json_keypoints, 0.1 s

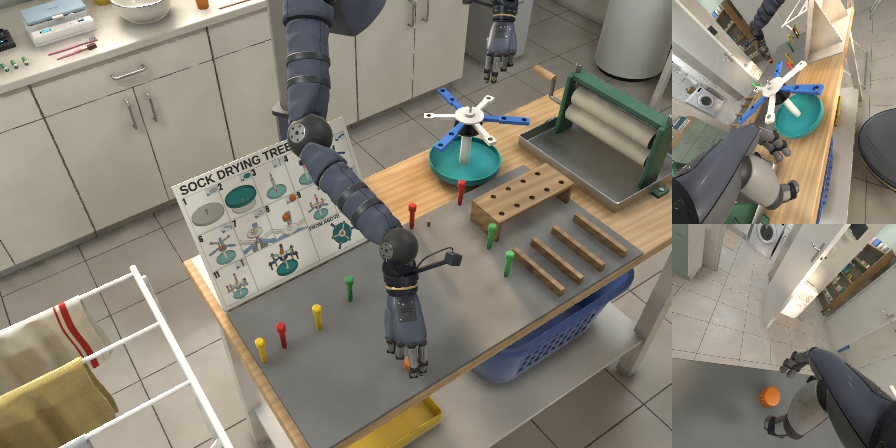R 486 -707 919, 1 0 -100, 48 -88 0, 65, tips 15 7 124, 24 87 126, 7 87 125, -10 40 66, -22 39 60. L 405 158 1021, 0 0 -100, -20 98 0, 35, tips 15 -22 124, 23 -72 125, 6 -72 125, -10 -40 66, -21 -39 60. Base. Camera 685 -1386 1984, -32 63 -71, 91 41 -5
{"right": {"points": [485.7, -707.5, 1038.8, 466.0, -670.0, 918.7, 506.8, -744.4, 918.8], "thumb": [15.2, 7.1, 124.4], "index": [23.8, 87.0, 125.6], "middle": [6.7, 86.7, 125.3], "ring": [-9.7, 39.9, 65.8], "little": [-21.6, 38.8, 59.9]}, "left": {"points": [405.0, 158.4, 1140.8, 399.6, 185.2, 1020.7, 410.4, 131.2, 1020.8], "thumb": [14.8, -21.7, 124.2], "index": [23.4, -71.6, 125.4], "middle": [5.8, -72.0, 125.3], "ring": [-9.8, -40.0, 65.8], "little": [-21.1, -38.8, 59.7]}, "base": [0.0, 0.0, 0.000]}

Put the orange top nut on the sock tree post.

{"right": {"points": [485.3, -707.8, 1034.1, 466.2, -671.4, 914.1, 505.8, -743.7, 914.1], "thumb": [15.3, 11.0, 124.4], "index": [23.8, 83.0, 125.6], "middle": [6.7, 82.8, 125.3], "ring": [-9.9, 39.9, 66.0], "little": [-20.9, 38.6, 59.4]}, "left": {"points": [404.9, 158.3, 1140.9, 399.5, 185.2, 1020.8, 410.4, 131.1, 1020.9], "thumb": [14.5, -21.4, 124.2], "index": [23.4, -71.8, 125.4], "ring": [-9.8, -40.0, 65.6], "little": [-20.9, -38.7, 59.8]}}
